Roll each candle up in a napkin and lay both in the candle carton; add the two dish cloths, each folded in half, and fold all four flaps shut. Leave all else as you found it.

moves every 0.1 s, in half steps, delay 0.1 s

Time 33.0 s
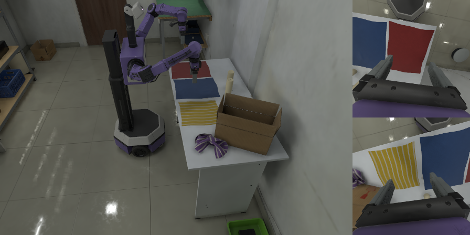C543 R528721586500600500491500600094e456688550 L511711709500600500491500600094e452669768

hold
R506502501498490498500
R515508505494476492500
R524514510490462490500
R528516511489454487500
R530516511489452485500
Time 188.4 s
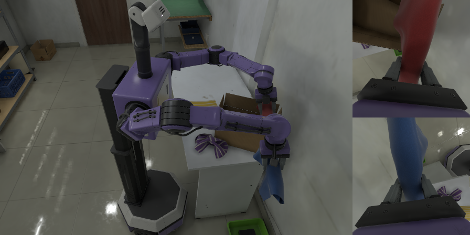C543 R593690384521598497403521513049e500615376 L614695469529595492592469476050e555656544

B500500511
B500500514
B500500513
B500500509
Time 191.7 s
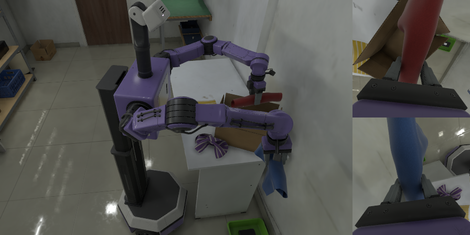C543 R596690389521598498403521510049e504615378 L603695493507599492517491402050e547650563

L482498527509548504500
L481498529509548504500
L481498529507548506500
L483498529509548506500
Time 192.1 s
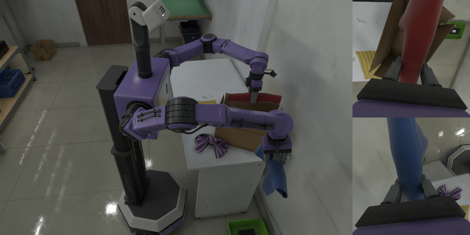C543 R596690389521598498403521510049e504615378 L600695497503600496491496400050e545648564

L486496527507546506500
L489496520505534503500
L493498511
L495498503502508500500
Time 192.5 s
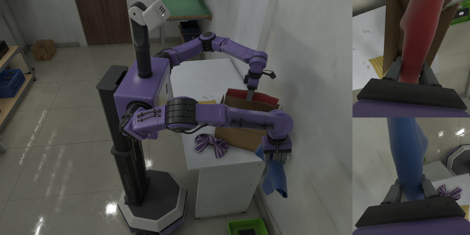C543 R596690390521598498403521510049e504615378 L598695501500600499467499406050e544646566

hold
hold
hold
hold
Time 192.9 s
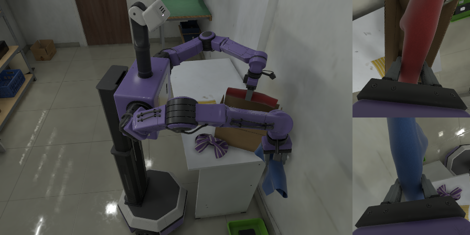C543 R596690389521598498403521510049e504615378 L598695502500600500464500407050e544645566

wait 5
L509528496
L520560492
L525592491e515552487
L522604493500500498500e515554487
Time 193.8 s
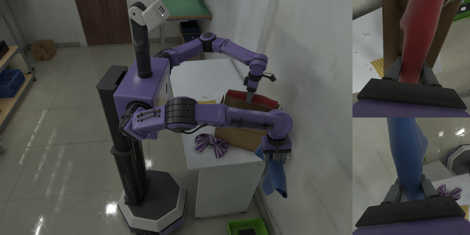C543 R596690390521598498403521510049e504615378 L599700501499600500464500407050e545647565

L513614497e512558492
L506620499503500497500e507558495
L500626500e508560494
L498630502505500497500
